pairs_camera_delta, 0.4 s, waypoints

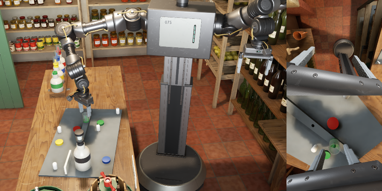R -333 96 1806, -1 83 56, -78 -36 52, 54. L 489 -110 1405, -1 83 55, -99 -9 12, 110. Base. Camera 1187, 1 -83 -55

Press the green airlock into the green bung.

R: position x=-1 y=+28 z=+20 rotation rx=-0.1 ry=-0.1 rz=+0.0 | L: position x=-1 y=+0 z=+0 | base forward=+0 left=+0 turn_left=+0.0
